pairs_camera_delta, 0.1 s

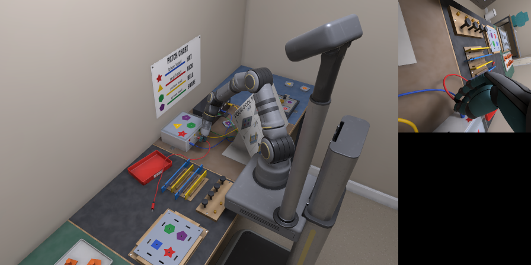R 16 32 1536, -23 52 82, -27 77 -57, 4, tips 12 29 104, 22 45 105, 5 47 105. Base. Camera 1093, -1 -77 -64

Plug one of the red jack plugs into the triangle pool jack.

position x=+17 y=-3 z=+16 rotation rx=-0.4 ry=-1.9 rz=-3.5 grip=-4 thumb thumb_x=+3 thumb_y=+24 thumb_z=-10 index index_x=-4 index_y=-10 index_z=-4 middle middle_x=+0 middle_y=-10 middle_z=-5 | base forward=+0 left=+0 turn_left=+0.0
